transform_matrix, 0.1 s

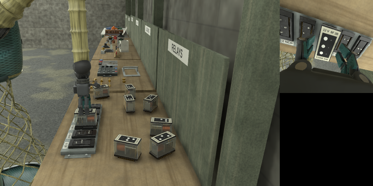R 403 -568 978, 0 -1 -100, -44 -90 1, 75. Base. Camera 57 -1673 1481, 49 80 -34, 85 -52 1
matrix: 0.899 -0.438 -0.003 0.403 -0.438 -0.899 -0.011 -0.568 0.002 0.011 -1.000 0.978; gripper: 0.075
base: 0.000 0.000 0.000

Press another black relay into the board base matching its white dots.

matrix: 0.895 -0.446 -0.004 0.420 -0.446 -0.895 -0.011 -0.579 0.001 0.012 -1.000 1.003; gripper: 0.081
